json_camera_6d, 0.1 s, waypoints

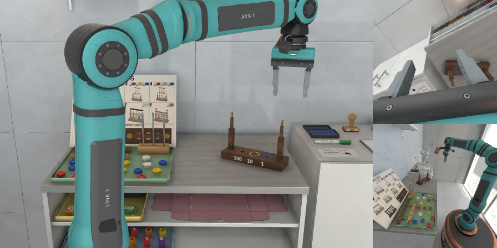R 288 -90 1145, 0 95 31, -96 -9 27, 69. Camera 599, 0 -95 -31
{"arm": {"position": [0.288, -0.090, 1.145], "rotation": [-0.284, 0.297, -0.912, -0.959, -0.088, 0.270], "gripper": 0.069}}

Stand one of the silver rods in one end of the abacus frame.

{"arm": {"position": [0.215, -0.095, 1.214], "rotation": [-0.378, 0.284, -0.881, -0.926, -0.117, 0.360], "gripper": 0.022}}
